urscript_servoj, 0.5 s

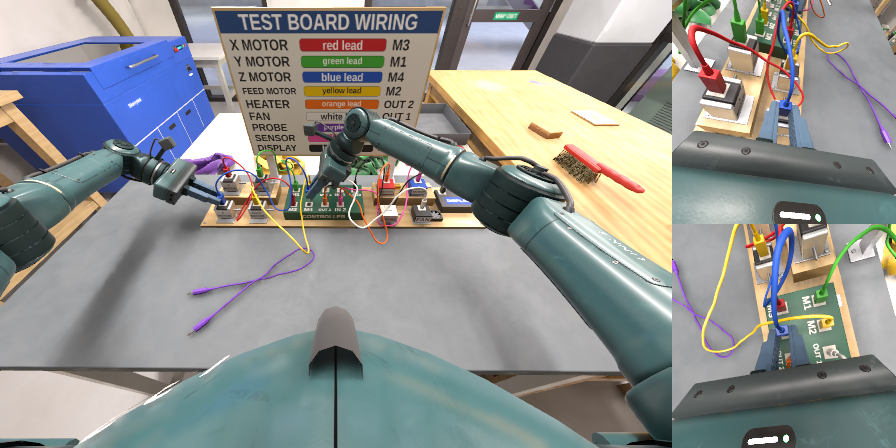R joints 77 8 -76 54 99 -69 -50, 579 62 86, 0 57 -82, 100 -1 -1, 15. L joints 75 42 -85 33 143 -91 -105, 570 310 72, -1 -83 -56, -100 1 -1, 15. Torso joints 418. Base. Head 0 47. Camera 106 -1 466, 68 0 -73, 0 -100 0
servoj([1.3498, 0.1322, -1.3254, 0.9360, 1.7237, -1.2053, -0.8656]) # right
rq_move(221) # right
servoj([1.3070, 0.7252, -1.4798, 0.5822, 2.4894, -1.5822, -1.8388]) # left
rq_move(221) # left
set_torso([0.418])
set_base([0.000, 0.000, 0.0000])
set_head([-0.0009, 0.8200])

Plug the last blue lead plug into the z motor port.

servoj([1.3212, 0.1110, -1.3271, 0.8959, 1.7132, -1.1878, -0.8963]) # right
rq_move(254) # right
servoj([1.2947, 0.7080, -1.4898, 0.5609, 2.4739, -1.5716, -1.8512]) # left
rq_move(254) # left
set_torso([0.417])
set_base([0.000, 0.000, -0.0003])
set_head([0.0013, 0.8196])
